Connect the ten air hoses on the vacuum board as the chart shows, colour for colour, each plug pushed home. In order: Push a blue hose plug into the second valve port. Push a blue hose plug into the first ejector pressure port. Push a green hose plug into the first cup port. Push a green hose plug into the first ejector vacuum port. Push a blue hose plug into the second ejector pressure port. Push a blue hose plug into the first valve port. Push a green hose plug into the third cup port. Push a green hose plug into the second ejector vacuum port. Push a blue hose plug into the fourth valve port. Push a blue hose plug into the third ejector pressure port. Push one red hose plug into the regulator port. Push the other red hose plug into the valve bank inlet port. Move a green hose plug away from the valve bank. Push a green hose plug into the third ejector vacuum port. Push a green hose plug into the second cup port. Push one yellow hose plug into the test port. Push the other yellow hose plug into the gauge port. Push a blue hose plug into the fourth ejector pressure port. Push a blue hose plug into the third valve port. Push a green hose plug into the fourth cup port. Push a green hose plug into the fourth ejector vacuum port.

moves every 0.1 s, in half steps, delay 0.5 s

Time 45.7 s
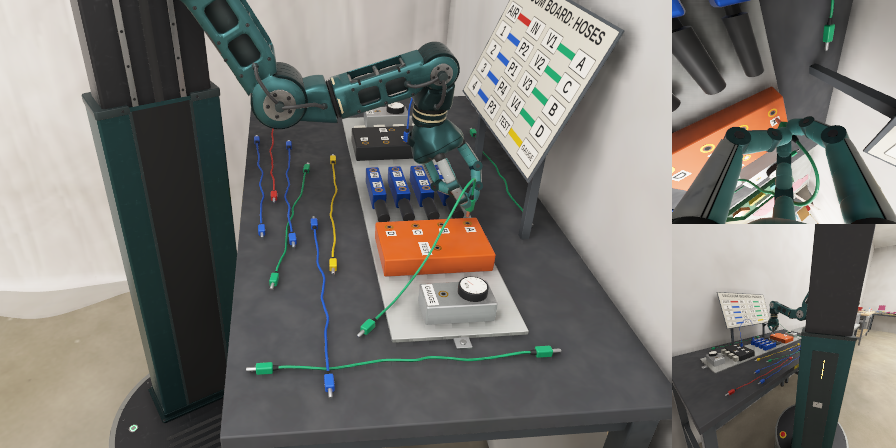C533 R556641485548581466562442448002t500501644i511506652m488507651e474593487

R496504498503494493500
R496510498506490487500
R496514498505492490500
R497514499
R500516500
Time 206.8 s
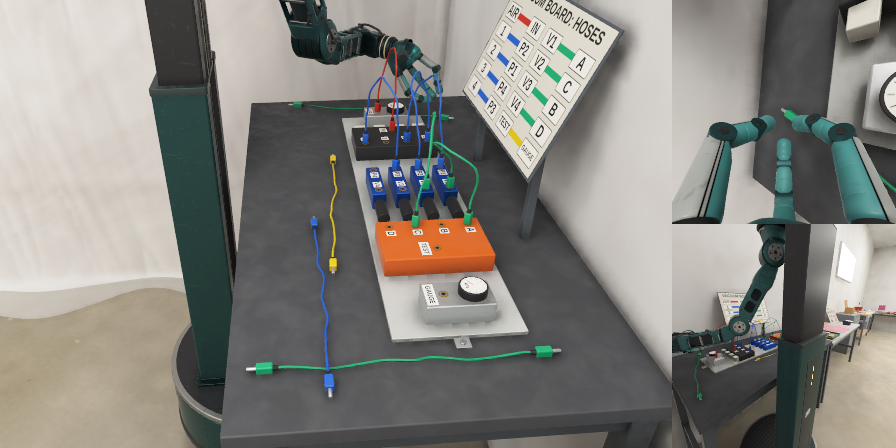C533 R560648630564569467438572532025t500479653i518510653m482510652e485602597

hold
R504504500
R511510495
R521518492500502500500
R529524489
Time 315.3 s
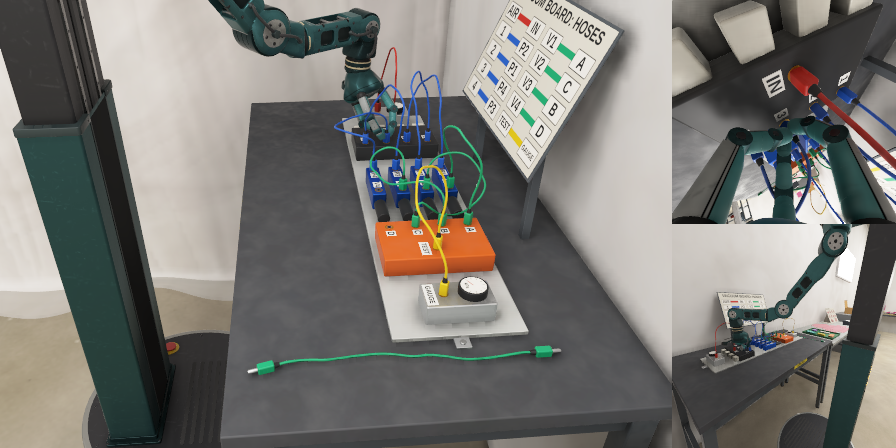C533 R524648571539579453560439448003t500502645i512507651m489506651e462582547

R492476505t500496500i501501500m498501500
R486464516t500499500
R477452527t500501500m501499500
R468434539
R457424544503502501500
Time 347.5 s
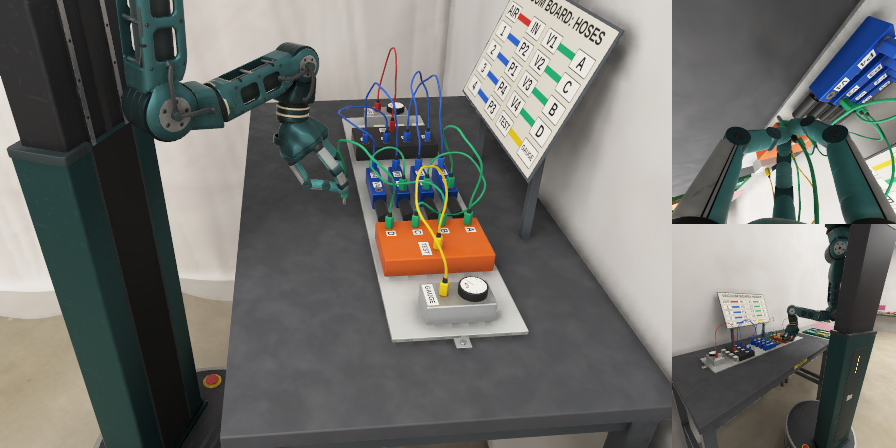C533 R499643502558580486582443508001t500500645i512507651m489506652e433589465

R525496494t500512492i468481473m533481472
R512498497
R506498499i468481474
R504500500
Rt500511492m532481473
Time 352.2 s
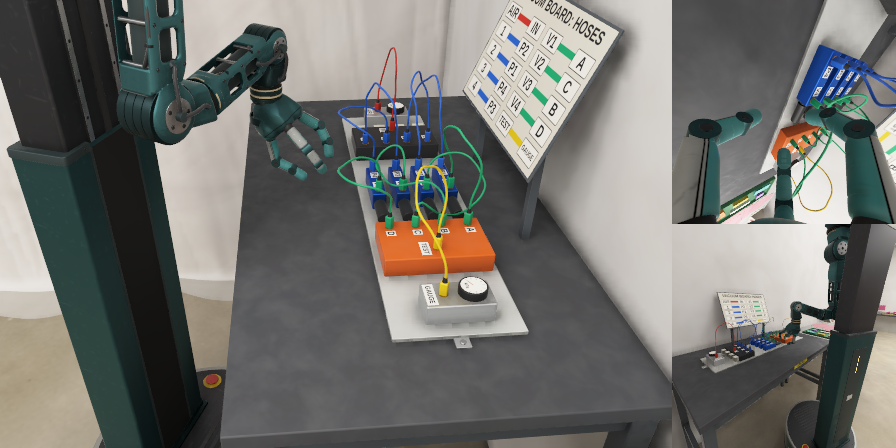C533 R487637511561578489577438486063t500460653i534520653m466520653e432588460

hold
hold
hold
hold
hold
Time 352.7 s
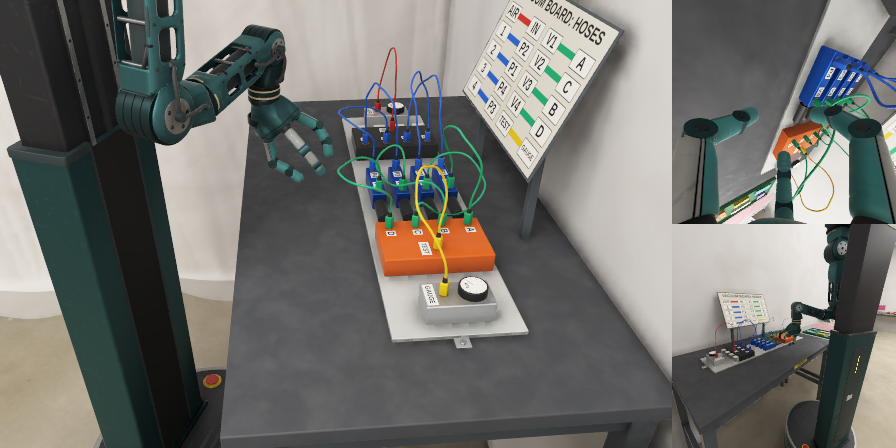C533 R487637511561579489577438486070t500457653i538522653m463522653e432588459

hold
hold
hold
hold
hold
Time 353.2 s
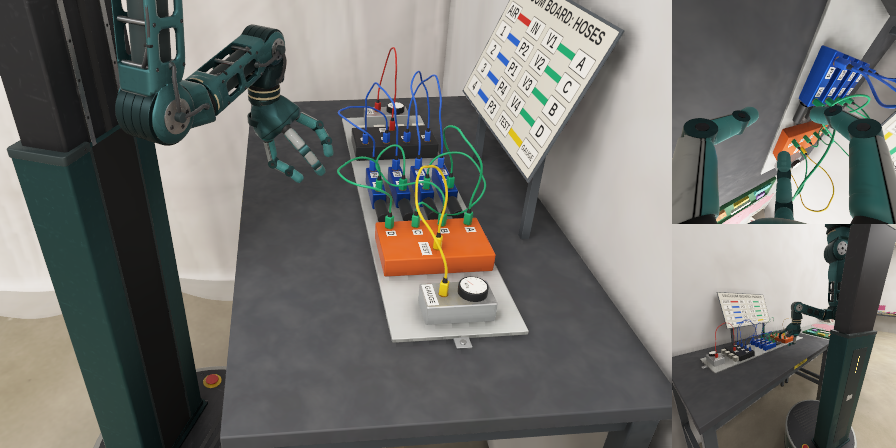C533 R487637511561579489577438486070t500457653i538522653m463522653e432588459

done
